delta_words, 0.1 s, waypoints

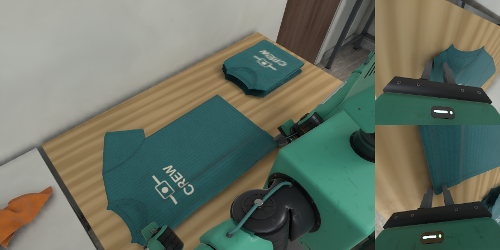R 380 964 711, -26 91 33, -58 -42 70, 26. L -111 964 312, -28 90 33, -56 -43 70, 27. Base. Camera 989, 0 77 64, 100 0 0

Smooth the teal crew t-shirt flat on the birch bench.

R right 6 up 8 near 6 tipnear 5 tipright 4 L right 6 up 8 near 6 tipnear 5 tipright 4 B500500500
